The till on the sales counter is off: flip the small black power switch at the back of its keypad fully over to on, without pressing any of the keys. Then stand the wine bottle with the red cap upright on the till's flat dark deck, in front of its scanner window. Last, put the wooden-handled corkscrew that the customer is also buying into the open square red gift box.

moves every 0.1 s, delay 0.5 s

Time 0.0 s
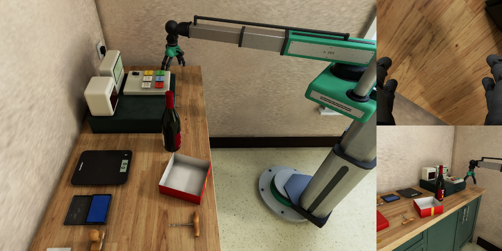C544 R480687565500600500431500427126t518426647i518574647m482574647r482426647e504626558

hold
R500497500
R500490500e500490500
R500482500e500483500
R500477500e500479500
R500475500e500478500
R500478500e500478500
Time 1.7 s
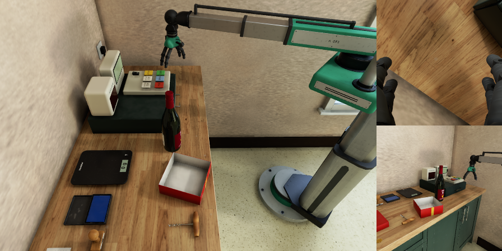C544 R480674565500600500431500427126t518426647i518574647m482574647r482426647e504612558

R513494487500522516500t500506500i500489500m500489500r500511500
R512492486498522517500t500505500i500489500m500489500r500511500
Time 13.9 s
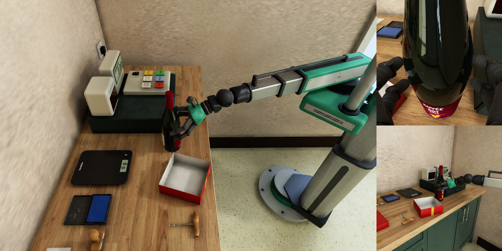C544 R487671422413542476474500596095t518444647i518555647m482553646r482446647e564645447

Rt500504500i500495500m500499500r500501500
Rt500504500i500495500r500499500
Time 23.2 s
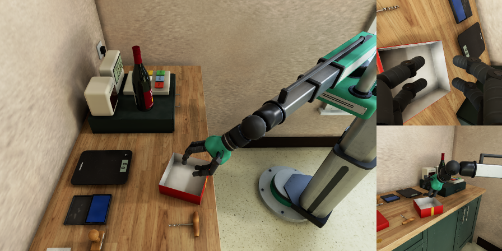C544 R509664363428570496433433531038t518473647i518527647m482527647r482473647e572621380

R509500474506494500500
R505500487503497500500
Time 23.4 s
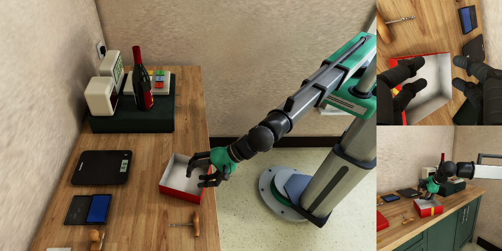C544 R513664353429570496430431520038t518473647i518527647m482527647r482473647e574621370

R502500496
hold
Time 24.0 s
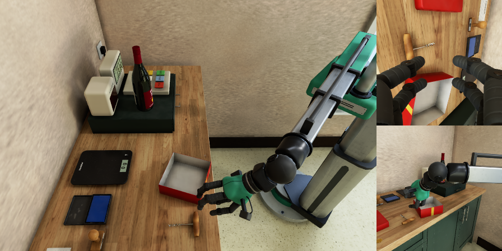C544 R519665333430571498429430497038t518473647i518527647m482527647r482473647e578621354

R499524500e498521501
R500528500e497522500
R501528500e497522500
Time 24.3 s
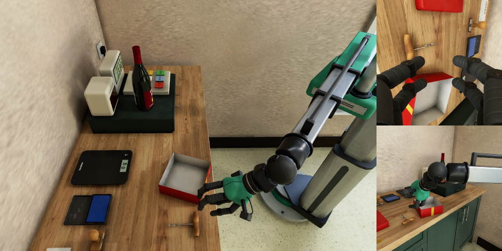C544 R519665333430572498429430497038t518473647i518527647m482527647r482473647e578621354

R500526500e498521500
R500523500e500521500
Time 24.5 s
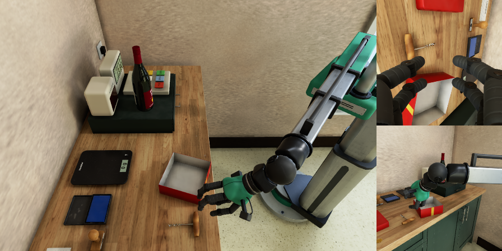C544 R519666333430572498428430497038t518473647i518527647m482527647r482473647e578622354

R500518500e503521501
hold
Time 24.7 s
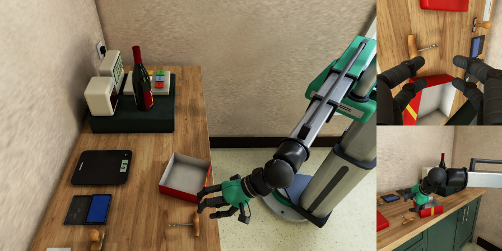C544 R519671333431572498428430497038t518473647i518527647m482527647r482473647e578627354

R500502500
hold
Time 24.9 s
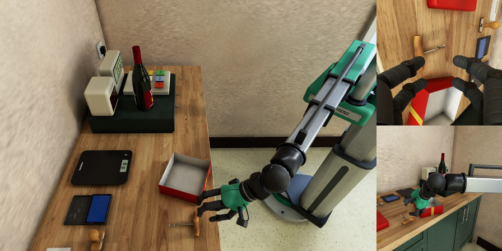C544 R519677333432573498427432497038t518473647i518527647m482527647r482473647e577632354

hold
hold
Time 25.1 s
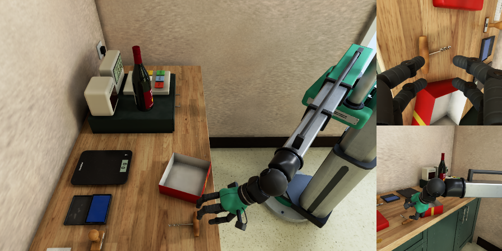C544 R519682333431573498427431497038t518473647i518527647m482527647r482473647e577637354

R496505499500500496500t500503499i500497499m500497499r500503499
R492511499500500493500t500507498i500491498m500491498r500509498
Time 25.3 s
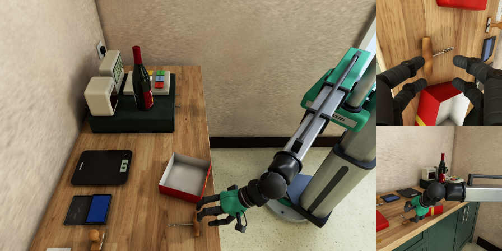C544 R519684333430572498428430497038t518473647i518527647m482527647r482473647e578640354

R489515499500500489500t500503499i500497499m500497499r500503499
R488518498501500485500t500499501i500501501m500501501r500499501
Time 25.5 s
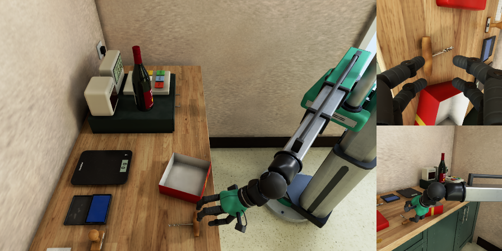C544 R519684333430572498428430497038t518473647i518527647m482527647r482473647e578640354

R488519499501501483500t500497501
R490518499501500483500
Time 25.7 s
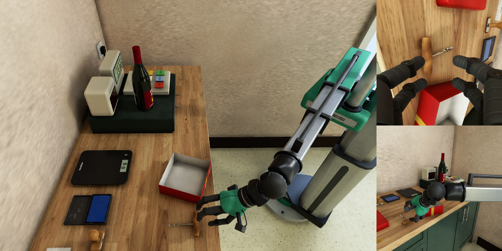C544 R519684333431572498428431497037t518473647i518527647m482527647r482473647e578640354

R493514499500500484500
R494512500500500486500
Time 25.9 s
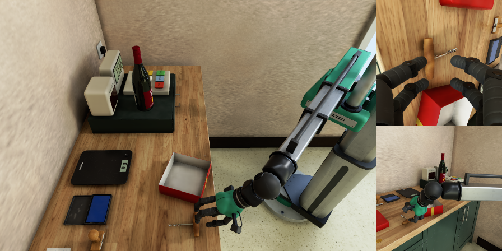C544 R517687333436577498424436497028t518477646i518522645m482522646r482478645e574640354

R497509500500500489500
R497506500500500492500
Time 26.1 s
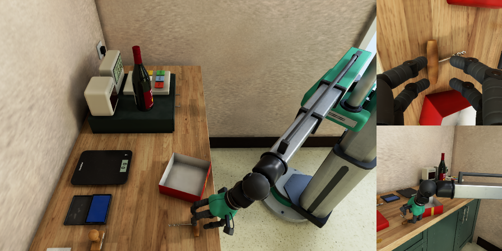C544 R515692333446584498416446497031t518476646i518523646m482523646r482476646e567640353

R497504500501500495500
R496503500t500494503r500494502
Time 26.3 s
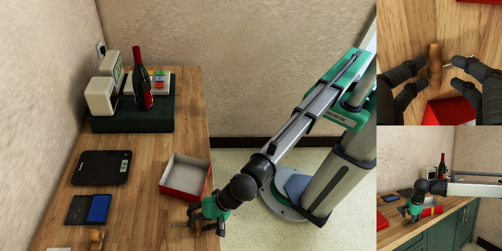C544 R513696333459591499409459497033t518475647i518524647m482525647r482475647e555640351

Rt500492504
R496502500t500491504r500492503
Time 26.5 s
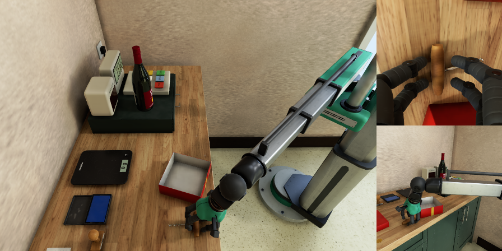C544 R513698333466594499406466497031t518477646i518524647m482525647r482477646e552640351

Rt500497504i500496500m500495500r500498503
Rt500499503i500495500r500500502
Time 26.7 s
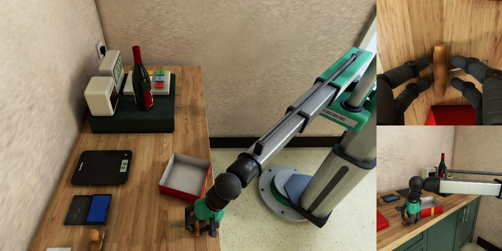C544 R513698333471596498404471497028t518480644i518524647m482525647r482480645e548640351

Rt500500502i500495500m500494500r500501502
Rt500501502i500495500m500494500r500501502
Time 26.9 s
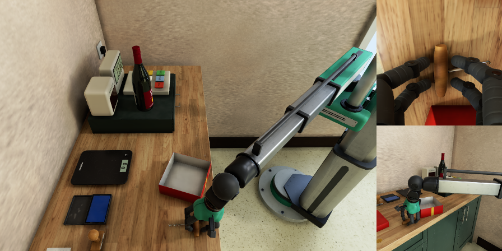C544 R513699333473596499404473497028t518481644i518524647m482525647r482480645e547640351

Ri500495500m500494500r500501502
Rt500500502i500498500m500497500r500501502
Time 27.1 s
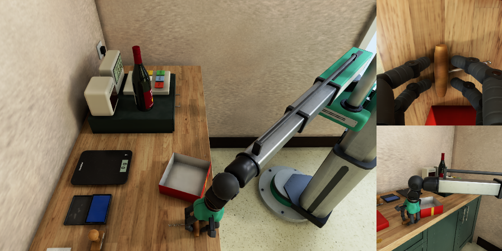C544 R513699333473596498404473497027t518481644i518524647m482525647r482480645e547640351

Rt500498501i500495498m500495498r500501500
Rt500502499i500489495m500488495r500507497
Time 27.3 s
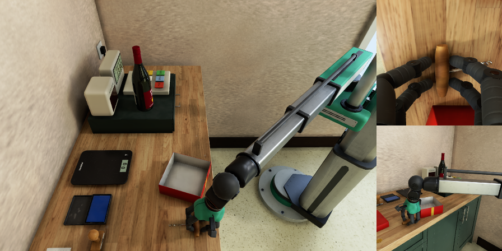C544 R514699333473596498404473497021t518484645i518521647m482520647r482483645e547640351

Rt500506498i500483493m500482493r500512495
Rm500483493r500513495
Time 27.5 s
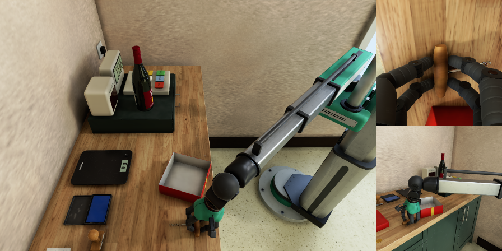C544 R513699333473596499404473497017t518486644i518519647m482518647r482485645e547640351

R496500499500500502500
R497498499500501505500m500485494
R499495499500501509500
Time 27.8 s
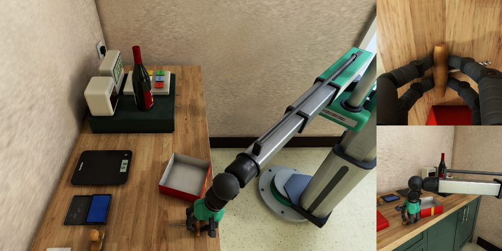C544 R513699333473596499404473497016t518486645i518519647m482518647r482485645e547640351

R501490500500500514500
R503485501500500517500t500508497i500487495
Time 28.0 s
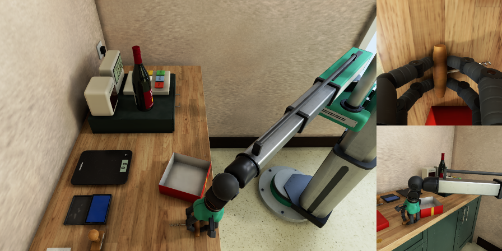C544 R513699333473596499404473497015t518486644i518517646m482516646r482486645e547640351

R503482501500500519500
R503479499500500519500
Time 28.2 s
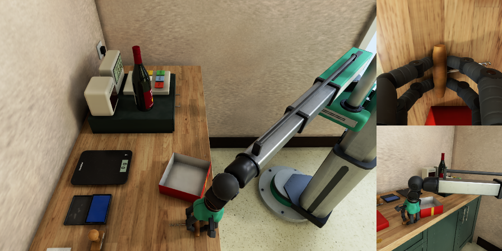C544 R513699333472596498404472497014t518486644i518516646m482516646r482485645e548640351

R503477500499500519500
R502475503499499519500
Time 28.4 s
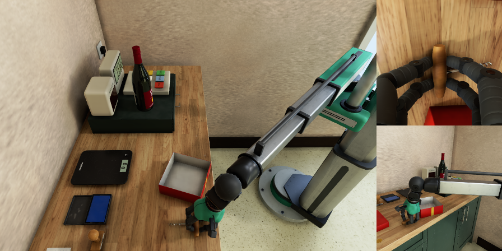C544 R512698332467594499406467498014t518485645i518516646m482516646r482485645e550640351

R499475514499497517500
R496477527499494515500
